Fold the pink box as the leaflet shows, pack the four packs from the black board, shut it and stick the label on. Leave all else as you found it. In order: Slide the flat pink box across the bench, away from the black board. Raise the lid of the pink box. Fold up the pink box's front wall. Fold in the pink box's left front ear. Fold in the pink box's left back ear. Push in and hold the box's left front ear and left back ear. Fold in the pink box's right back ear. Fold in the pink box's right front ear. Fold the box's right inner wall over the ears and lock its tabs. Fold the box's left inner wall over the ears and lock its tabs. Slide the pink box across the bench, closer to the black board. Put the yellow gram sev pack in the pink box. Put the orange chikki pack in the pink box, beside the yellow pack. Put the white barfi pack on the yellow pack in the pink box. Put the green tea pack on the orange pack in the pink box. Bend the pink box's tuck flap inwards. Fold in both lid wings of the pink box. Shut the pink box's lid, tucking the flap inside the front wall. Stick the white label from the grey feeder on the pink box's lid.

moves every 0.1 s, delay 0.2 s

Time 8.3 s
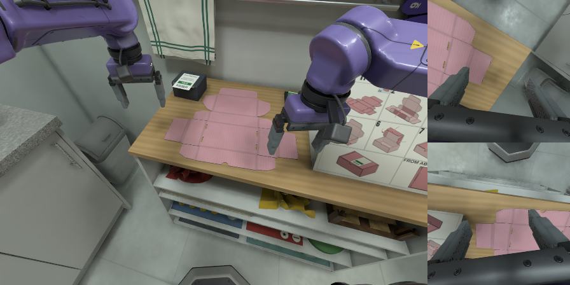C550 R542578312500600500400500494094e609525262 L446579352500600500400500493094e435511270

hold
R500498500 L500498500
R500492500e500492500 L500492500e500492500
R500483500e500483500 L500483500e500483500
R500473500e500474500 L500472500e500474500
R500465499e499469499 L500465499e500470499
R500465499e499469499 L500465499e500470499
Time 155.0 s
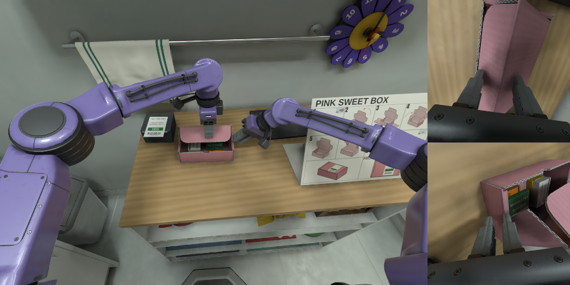C550 R517630363442580515419442490016e604571294 L491613360500600506494494600048e429555300

R500509500499499498500 L500517504509500500500
L500512504505500500495
hold
hold
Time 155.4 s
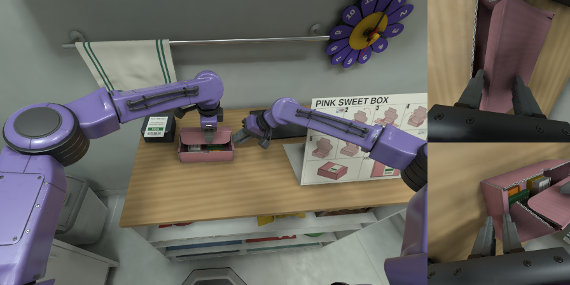C550 R517630363442580515419442490016e604571294 L491618360499599517494483598046e426555300

hold
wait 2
L500509500504500500500e493504500
L500514497508500500500
L500518494509500500500
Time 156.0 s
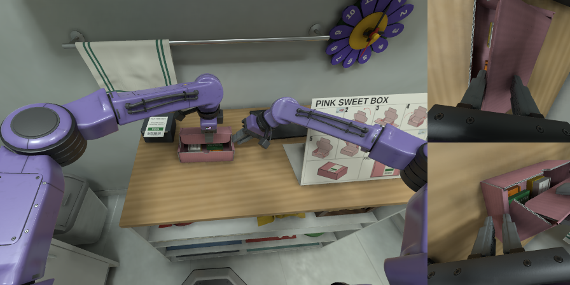C550 R517630363442580515419442490016e604571294 L491619361499598519494481598042e426555300

R499510500 L500520492507500500508
L500518490500500500500
L501516489494500500514
L501515487490500500500
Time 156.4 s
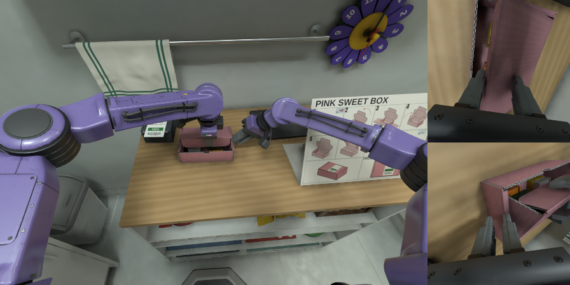C550 R517630363442580515419442490016e604571294 L491622359499596527494473596045e422555300

L501515487488500499512
L501516489
L500518493493500499500
L500518496
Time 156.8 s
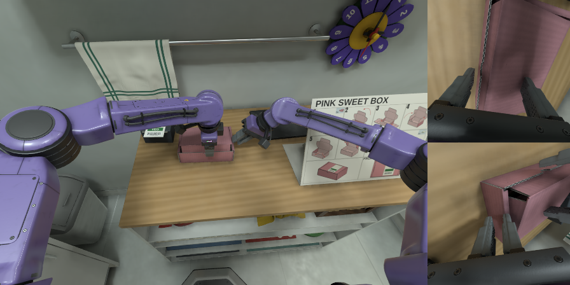C550 R517630363441580514419442490016e604571294 L492627355499598522494478597078e422556300

L500516498
L500511500e499508501
hold
hold
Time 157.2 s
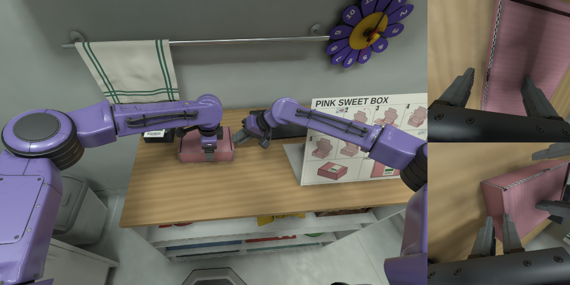C550 R517630363441580514419442490016e604571294 L492631353499598517494483598078e423558300

L500508500
hold
hold
R501501500 L497499499498500500500
R501492501 L493490498499500501500
